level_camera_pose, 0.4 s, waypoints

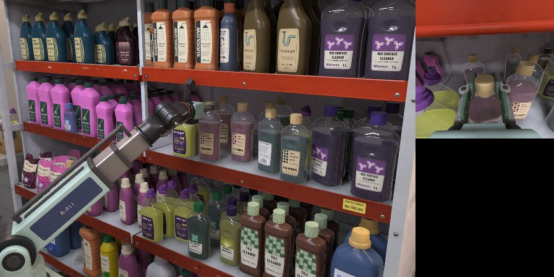R 10 229 1353, 59 0 80, 80 0 -59, 32. Base. Camera 1530, 0 25 97, 100 0 0
R502557588559500580580500441032 B500500500

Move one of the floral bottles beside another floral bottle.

R503554588559500580580500441000
